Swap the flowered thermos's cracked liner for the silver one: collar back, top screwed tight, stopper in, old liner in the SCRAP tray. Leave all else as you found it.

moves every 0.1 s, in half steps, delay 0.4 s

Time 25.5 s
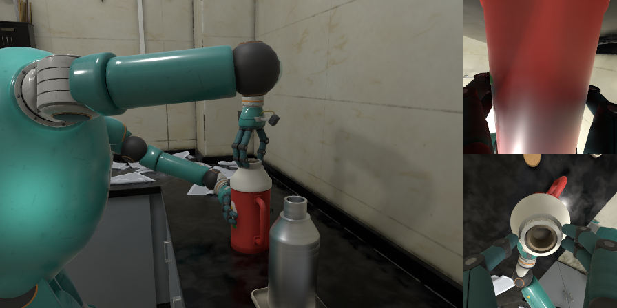C513 R514553472500600500429500430061t500460645i512538646m488539646e509494397 L513592471551517416585500552103t500560646i512440647m488441647e413557527

R500500500500604500500e500492500
R500500500500604500500
R498500500498604500500
R498500498498604500500
R500500500500602500500e498490500
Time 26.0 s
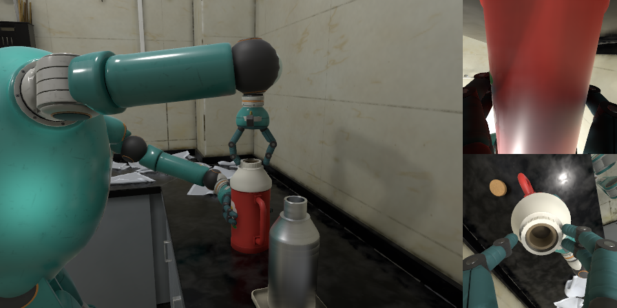C513 R514553471500600500402500520062t500460646i512538646m488539646e508493397 L513592471551517416585500552103t500560646i512440647m488441647e413557527

R500500500500602498500
R500498500498604498500
R498502500498604500500
R498500500500604500500
R498500500500604500500e498488500
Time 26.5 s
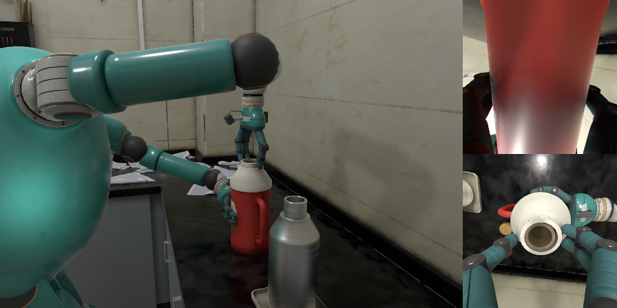C513 R514552471500600500471500596062t500460646i512538646m488539646e508491397 L513592471551517416585500552103t500560646i512440647m488441647e413557527

R500500500500604500500t500506499i500496500m500496500
R500500500500596500500t500502500i500499500m500498500
R500502500498560500500t500508499i500494500m500494500
R500500500t500499500i500501500m500500501
Ri500501500m500501500
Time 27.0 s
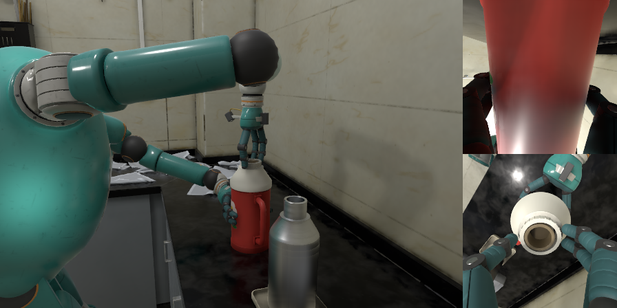C513 R514552471500600500563500577061t500460646i512538646m488539646e508489397 L513592471551517416585500552103t500560646i512440647m488441647e413557527

Rm500502500
Ri500496500m500495499
Ri500495500m500495500
Rm500495500
Ri500499500m500501500
Rt500513498i500491498m500491498
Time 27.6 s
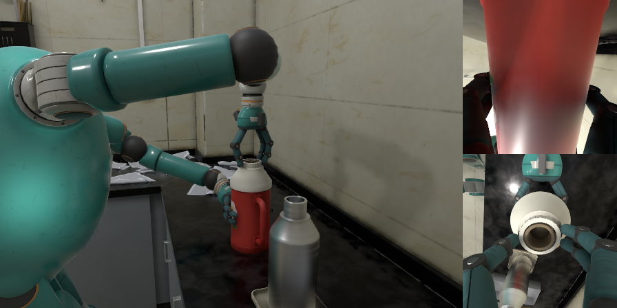C513 R513553471500600499581501558058t500462645i512537646m488537647e508489397 L513592471551517416585500552103t500560646i512440647m488441647e413557527

Rt500526493i500481495m500481495
R498500500500498500500t500536488i500473492m500473492
R500500500500480500500t500534488
R500500500502454500500t500534488i500471492m500472492
R500500500502428500500
R500500500500408500500e500500502
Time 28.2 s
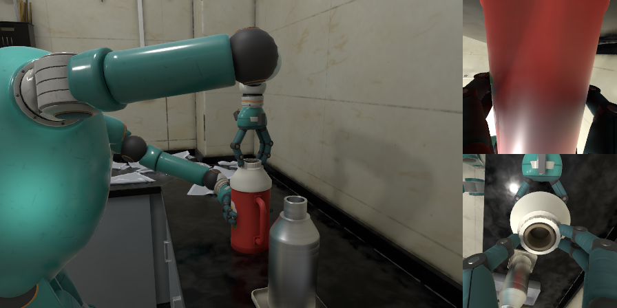C513 R513553471500600499581500559050t500465645i512533646m488532646e508489397 L513592471551517416585500552103t500560646i512440647m488441647e413557527

R500500500500398500500
R500500500500396500500
R500500500500396502500
R500500500500396502500e500502500
R500500500502396500500
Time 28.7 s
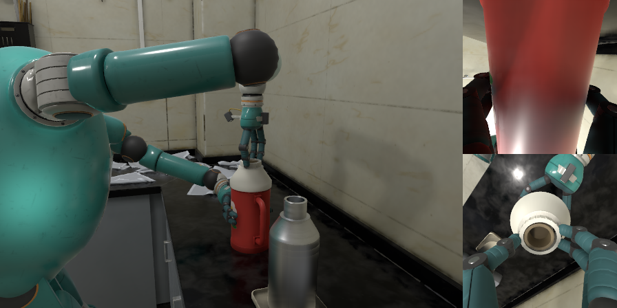C513 R514553471500600500534500594050t500466645i512533646m488532646e508490397 L513592471551517416585500552103t500560646i512440647m488441647e413557527

R500500500502396500500
R502500500500396500500
R502500500500396500500e500502500
R500500500502396502500
R502500500502396502500
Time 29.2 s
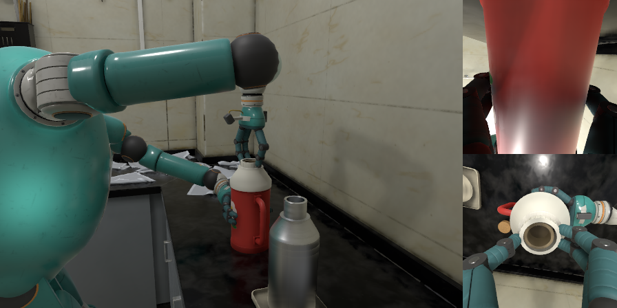C513 R513552472500600500440500580050t500466645i512533646m488532646e508491397 L513592471551517416585500552103t500560646i512440647m488441647e413557527

R502500500500398500500
R500500500500398500500e500500502
R500500500500396500500
R502500500500396500500
R502500500500396502500
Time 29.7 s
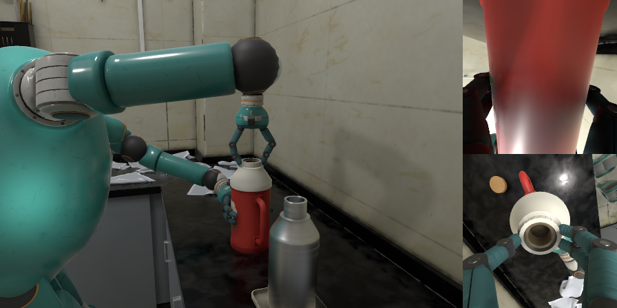C513 R514552472500600500400500495050t500466645i512533646m488532646e508493397 L514591471551517416585500552103t500560646i512440647m488441647e413557527

R502500502500404502500t500526492i500478494m500478494e500500500
R502500502500440500500t500509499i500492499m500492499
R502500500500478500500t500499500i500501500m500501500
Rt500498500i500502500m500502500
Rt500497500i500503500m500503500
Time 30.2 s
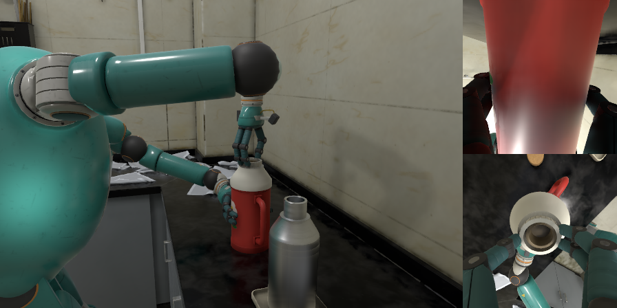C513 R513552472500600500455500411050t500466645i512533646m488532646e508494397 L514591471551517416585500552103t500560646i512440647m488441647e413557527

hold
R500500502500506500500t500497500i500503500m500503500
R500500502500522500500t500498500
R500500500500544500500t500499500m500501500
R500500500500572500500m500501500
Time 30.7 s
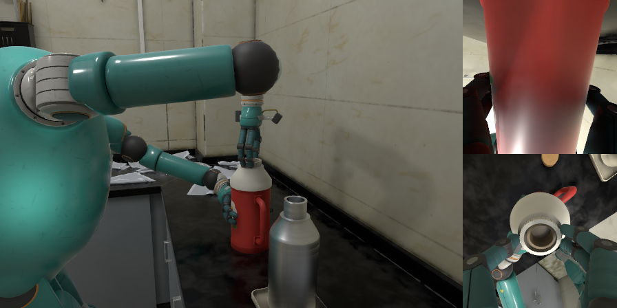C513 R514552472500600500464500407057t500463645i512536647m488536647e508494397 L513592471551517416585500552103t500560646i512440647m488441647e413557527

R500500500500594500500t500499500i500501500m500501500
R500500500500602500500e500492500
R500500498498602500500
R500500498498602500500t500499501
R500500500500604498500
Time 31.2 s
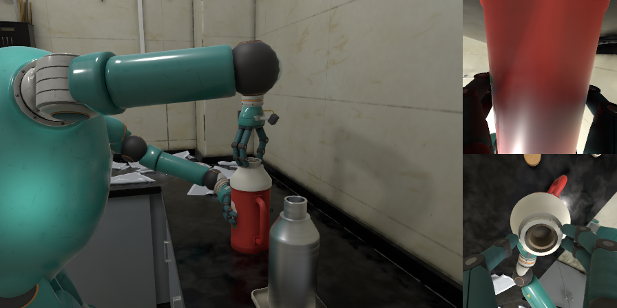C513 R514552472500600500429500430060t500461645i512538647m488538647e508494397 L513592471551517416585500552103t500560646i512440647m488441647e413557527

R500500500500604498500e498492500
R500500498498604500500
R500500500500604500500
R498502500500604500500e500494500
R498500500500604500500
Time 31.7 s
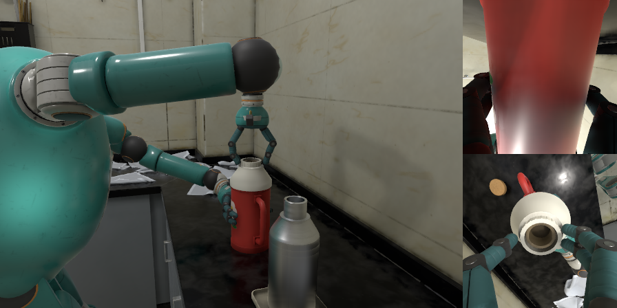C513 R514552472501600500402501520062t500459646i512538647m488538647e508493397 L513592471551517416585500552103t500560646i512440647m488441647e413557527

R498498498498602500500
R500500498498602500500
R500500500500604500500e498490500
R498500500500604500500
R498500500500604500500
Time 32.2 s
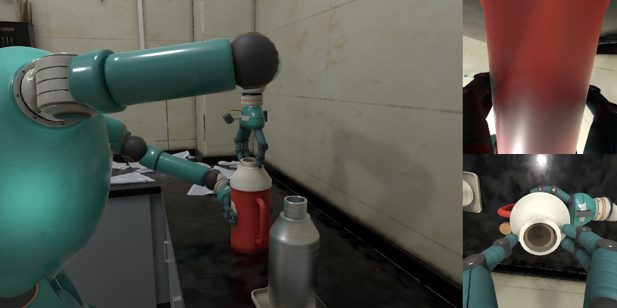C513 R513552472500600500462500592062t500459646i512538647m488538647e508491397 L513592471551517416585500552103t500560646i512440647m488441647e413557527

R500502500498604500500t500506499i500496500m500496500
R500500502498596500500t500502500i500498500m500499500e500492502
R500500502500560500500t500508499i500494499m500494499
Rt500499500i500501500m500501500
Rt500499500i500501500m500501500
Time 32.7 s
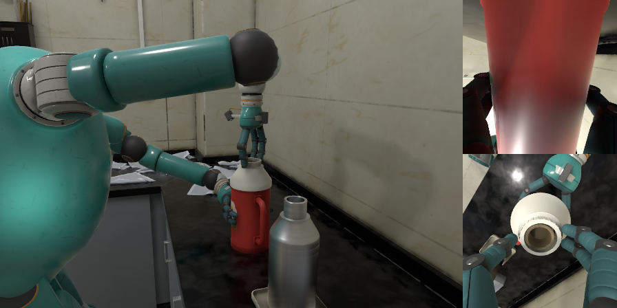C513 R513552471500600500563500577061t500460646i512538647m488538647e508490397 L513592471551517416585500552103t500560646i512440647m488441647e413557527

R500498500
Rt500499500
hold
Rt500505500i500495500m500495500
hold
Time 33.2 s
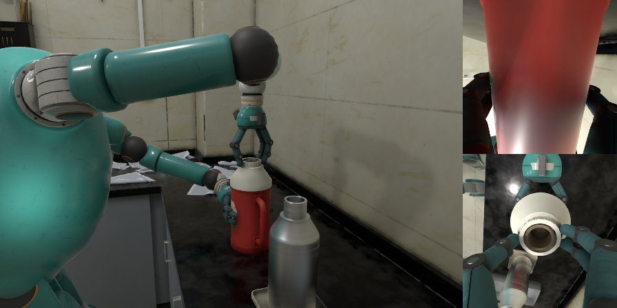C513 R513552472500600500581500558058t500462645i512537646m488537646e508489397 L513592471551517416585500552103t500560646i512440647m488441647e413557527

Ri500495500
Rt500501500i500499500m500499500
Rt500514497i500490498m500490498
Rt500527492i500480495m500480495
Rt500536486i500473492m500473492
Rt500534487
R500500500500490500500t500535487i500472492m500473492
R500500500500468500500t500534487
R500500500500442500500
R502500500500416500500
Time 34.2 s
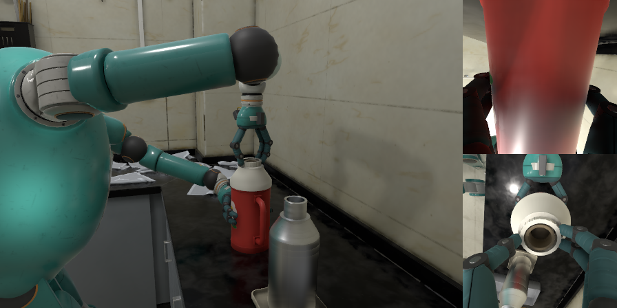C513 R513552472500600500581500558049t500467645i512533646m488533646e508489397 L513592471551517416585500552103t500560646i512440647m488441647e413557527

R502500500500402500500e500502500
R502500500500398500500
R502500500500396502500
R502500500500396502500
R500500500502396500500e500500500
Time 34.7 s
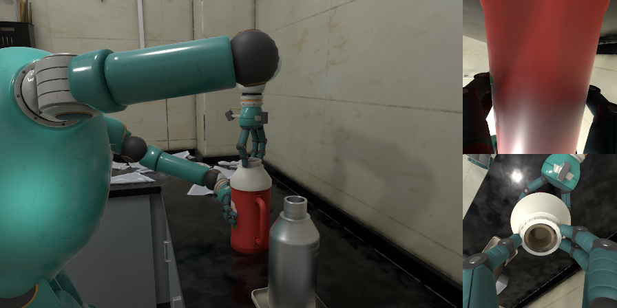C513 R513552471500600500542500591049t500467645i512533646m488533646e508490397 L513592471551517416585500552103t500560646i512440647m488441647e413557527

R500500502502396500500
R500500502500396500500
R500500502500396500500
R500500502502396502500e500502500
R500500502502396502500
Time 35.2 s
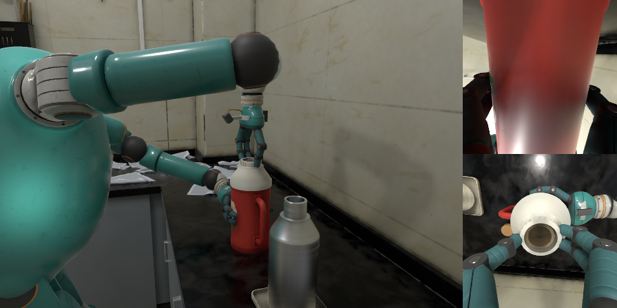C513 R513552471500600500440500580049t500467645i512533646m488533646e508491397 L513592471551517416585500552103t500560646i512440647m488441647e413557527

R500498502500396500500
R500498502500396500500
R500496500500396502500e500500500
R500496500500396502500
R500494500502398502500
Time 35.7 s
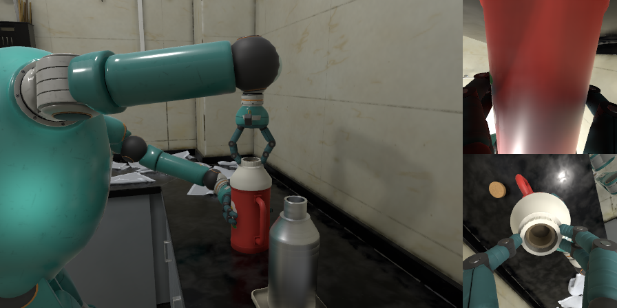C513 R514552472500600500400500495049t500467645i512533646m488533646e508493397 L513592471551517416585500552103t500560646i512440647m488441647e413557527

R498492500502398502500
R500492500500420500500e500496502
R500500500500460500500
R500500500500490500500
hold
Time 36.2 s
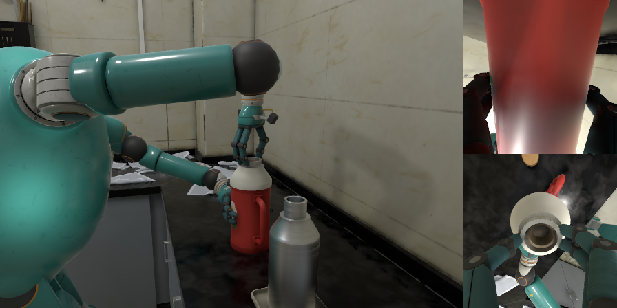C513 R513551472500600500448500415049t500467645i512533646m488533646e508494397 L513592471551517416585500552103t500560646i512440647m488441647e413557527

hold
R500482500t500528491i500476494m500477494
R500462500t500523494i500480496m500481496
R500444500t500520495i500483497m500483497
R498436500t500518496i500485497m500485497
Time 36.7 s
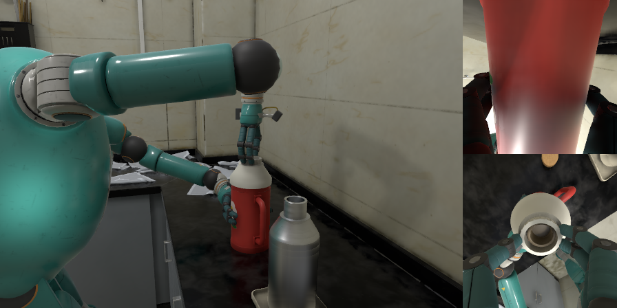C513 R513551472500600500464500407049t500467645i512533646m488533646e508494397 L513592471551517416585500552103t500560646i512440647m488441647e413557527

R488438492t500516496m500486497
R474448480t500515497i500486498m500487498
R451468462500502500500i500487498m500488498e492476465
R431490445t500514497i500488498e491482447
R421508435498504500500m500489498e489490439
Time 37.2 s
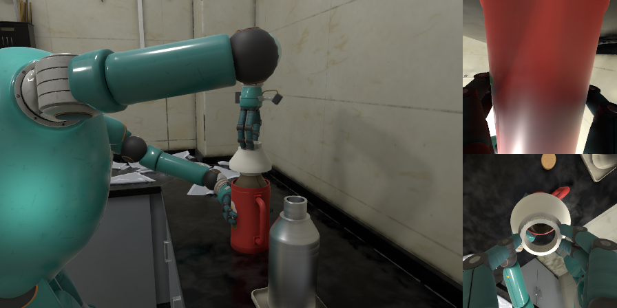C513 R513538472500600500463500407050t500466645i512534647m488533646e508489397 L513592471551517416585500552103t500560646i512440647m488441647e413557527

R419524433t500514497e490498441
R430542437500504500500t500513497e488504443
R443568441498506502500i500489498
R465586453
R486600466500504502500t500513498
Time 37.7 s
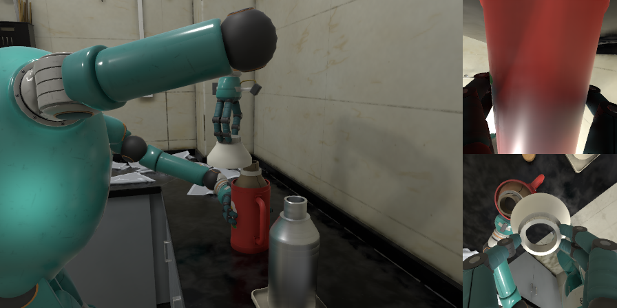C513 R496534459501600500461500408051t500466645i512534647m488533646e506484386 L513592471551517416585500552103t500560646i512440647m488441647e413557527

R500606476
R507606481500504500500
R509606484500504500500e503544491
R509606484e501544494
R509604482500502500500e499548494
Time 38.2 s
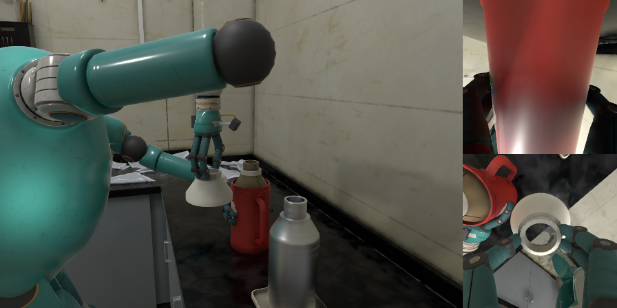C513 R486556446500600500458500409051t500466645i512533647m488533646e504490374 L513592471551517416585500552103t500560646i512440647m488441647e413557527

R507598484500504500500e499548494
R504582489e500540500
R503562495
R502542500
R500528498
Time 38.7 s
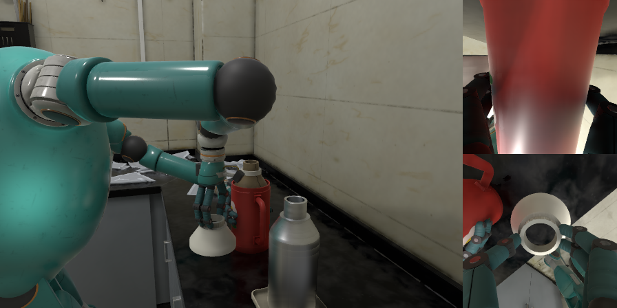C513 R489588440500600499455499411051t500466646i512533647m488533646e504506371 L513592471551517416585500552103t500560646i512440647m488441647e413557527

R500512500
R500504500
hold
hold
R500500500t500510498i500492498m500492499
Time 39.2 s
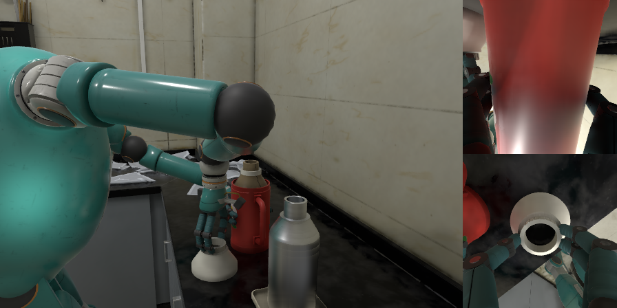C513 R489598440500600499455499411051t500466645i512534647m488533646e504512372 L513592471551517416585500552103t500560646i512440647m488441647e413557527

R500498498t500503500i500497500m500497500
Rt500499500i500501500m500501500
R500500500500500500500t500498500i500502500m500502500
Rt500497500i500503500m500503500
hold
R500496500t500496500i500504500m500504500
R500482500t500492500i500507500m500507500
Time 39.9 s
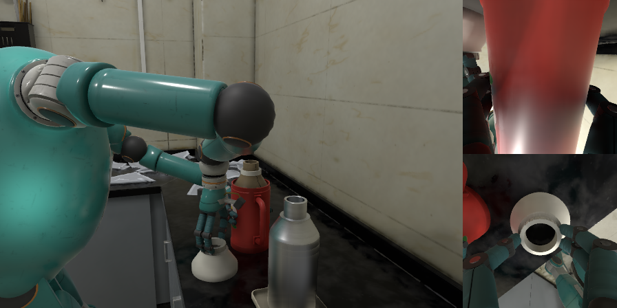C513 R489598440500600500455500411053t500464646i512535647m488535647e504512372 L513592471551517416585500552103t500560646i512440647m488441647e413557527

R500468500
R503456504500502500500m500505500
R507444507500504500500
R511428514500506500500
R516416520500508500500
R518406523500510500500
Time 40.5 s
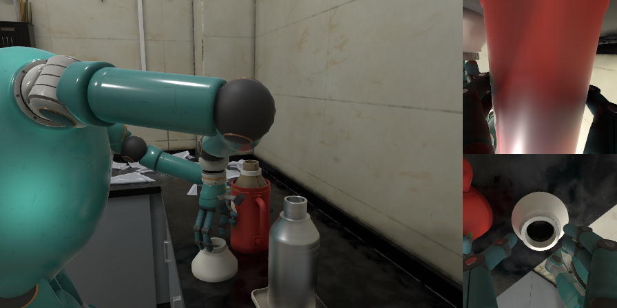C513 R489594440500600500454500411069t500456646i512542647m488542647e504508371 L513592471551517416585500552103t500560646i512440647m488441647e413557527

R518402523498512500500
R519402525498512500500
R521404529500510500500
R531410539500512500500e506462532
R540422552500512500500
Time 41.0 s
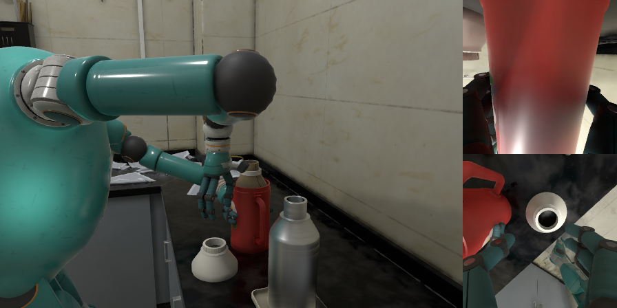C513 R493571445500600500448500415072t500455646i512543647m488544647e504497372 L513592471551517416585500552103t500560646i512440647m488441647e413557527

R550450566500512500500
R558476575500514500500
R556504573500512500500
R548526565500508500500
R532548541500506500500
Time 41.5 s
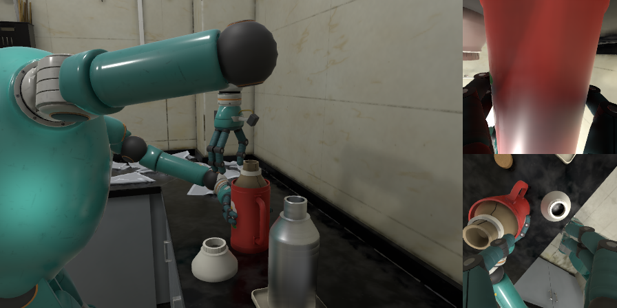C513 R500548454500600500439500421072t500455646i512543647m488544647e505490379 L513592471551517416585500552103t500560646i512440647m488441647e413557527

R516558520t500504500i500496500m500496500e503522518
R505550507t500512500i500488500m500488500
R500534502502500498500
R500518500t500503500i500498500m500497500
Rt500502500i500498500m500498500
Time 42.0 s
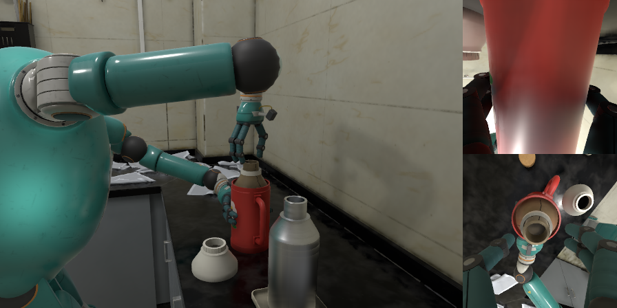C513 R513553471499600499432499427072t500455646i512543647m488544647e509495397 L513592471551517416585500552103t500560646i512440647m488441647e413557527

Rt500504499i500497499m500498499
Rt500509499i500492499m500493499
Rt500513497i500489498m500490498
Rm500490498
Rt500513497i500489498m500490498
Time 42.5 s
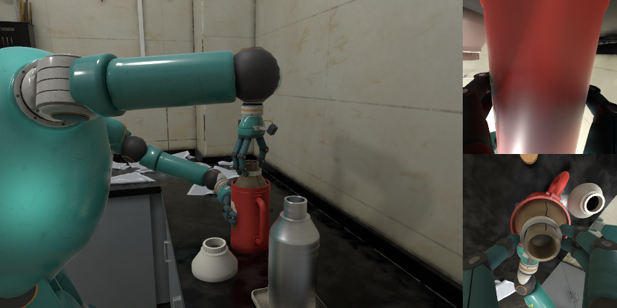C513 R514559472500600500432500427053t500465646i512535647m488534647e509497397 L513592471551517416585500552103t500560646i512440647m488441647e413557527

hold
hold
R500482500
R500464498
R501454494500502500500
R503454485500504500500
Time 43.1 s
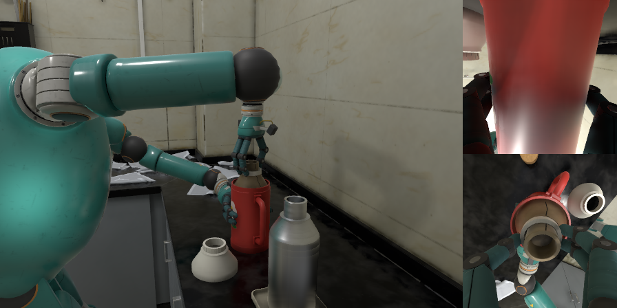C513 R514559472500600500432500427050t500466645i512534647m488533646e509497397 L513592471551517416585500552103t500560646i512440647m488441647e413557527

R510466464500510500500
R516484438500516500500
R521496413498522500500
R525500398498526500500e477482407
R525502390500528500500
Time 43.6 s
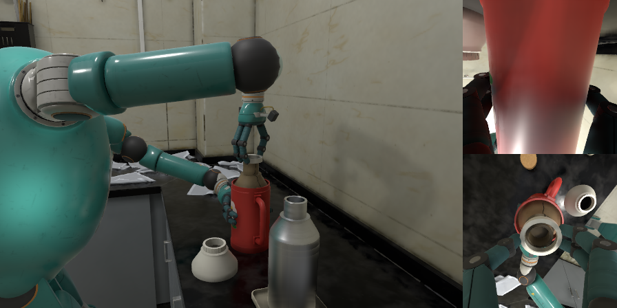C513 R515548468500600500429500430050t500466645i512534647m488533646e508492393 L513592471551517416585500552103t500560646i512440647m488441647e413557527

R525500390500528500500
R526502392498528502500
R528502394500528500500
R528502392500528500500
R526502392498528500500
